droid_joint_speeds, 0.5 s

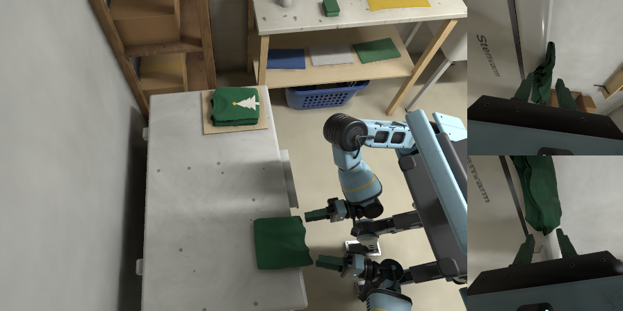R joints 150 1 -140 139 -159 106 60, 482 -80 858, 98 5 -20, 20 4 98, 44. L joints 112 33 -115 141 -28 -96 4, 472 70 857, 96 -27 -6, 2 -14 99, 44. Torso joints 286. Base. Camera 744 237 1940, -2 -48 -88, -100 9 -3

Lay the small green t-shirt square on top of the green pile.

[0.04, 0.04, -0.02, -0.02, -0.02, -0.07, -0.02, 0.63, 0.02, 0.00, -0.02, -0.05, 0.02, 0.04, 0.04, 0.63, 0.002, 0.000, 0.000, 0.000]
